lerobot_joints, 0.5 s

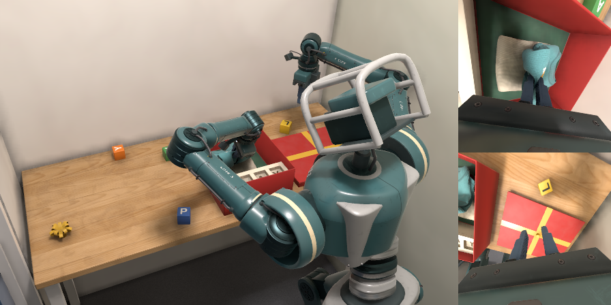R joints 107 53 -87 84 -82 106 15, 499 -324 208, 2 0 -100, 31 -95 0, 28. L joints 109 14 -109 99 -102 64 165, 507 -21 97, 46 -11 -88, 85 -24 47, 7. Torso joints 290. Base. Camera -408 766 1033, 61 -50 -61, -63 -78 2
{"right_j1.pos": 106.5, "right_j2.pos": 52.6, "right_j3.pos": -86.8, "right_j4.pos": 84.1, "right_j5.pos": -81.9, "right_j6.pos": 106.3, "right_j7.pos": 14.8, "right_grip.pos": 25, "left_j1.pos": 109.4, "left_j2.pos": 13.6, "left_j3.pos": -109.3, "left_j4.pos": 99.0, "left_j5.pos": -101.7, "left_j6.pos": 64.0, "left_j7.pos": 165.1, "left_grip.pos": 6, "t1.pos": 290.4, "forward.pos": 0.0, "left.pos": 0.0, "turn_left.pos": 0.0}

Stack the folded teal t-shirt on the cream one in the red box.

{"right_j1.pos": 106.5, "right_j2.pos": 52.6, "right_j3.pos": -86.8, "right_j4.pos": 84.0, "right_j5.pos": -81.9, "right_j6.pos": 106.3, "right_j7.pos": 14.8, "right_grip.pos": 25, "left_j1.pos": 108.2, "left_j2.pos": 13.4, "left_j3.pos": -110.5, "left_j4.pos": 98.8, "left_j5.pos": -97.1, "left_j6.pos": 64.2, "left_j7.pos": 163.2, "left_grip.pos": 4, "t1.pos": 290.1, "forward.pos": 0.1, "left.pos": 0.1, "turn_left.pos": 0.0}
